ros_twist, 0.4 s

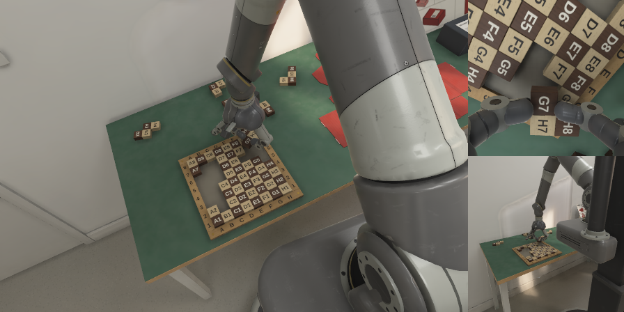R 560 52 55, 2 0 -100, 83 56 2, 21, tips 0 -26 158, 30 108 170, 0 19 160, -30 95 176. Base. Camera 43 188 775, 55 -9 -83, -33 -94 -12

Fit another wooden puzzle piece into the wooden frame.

twist: {linear: {x: 0.000, y: 0.000, z: -0.012}, angular: {x: 0.02, y: 0.00, z: -1.15}}
gripper: {position: 0.007}
thumb: {thumb_x: 0.000, thumb_y: 0.000, thumb_z: 0.000}
index: {index_x: 0.000, index_y: 0.000, index_z: 0.000}
middle: {middle_x: 0.000, middle_y: 0.000, middle_z: 0.000}
ring: {ring_x: 0.000, ring_y: 0.000, ring_z: 0.000}
cmd_vel: {linear: {x: 0.000, y: 0.000}, angular: {z: 0.000}}
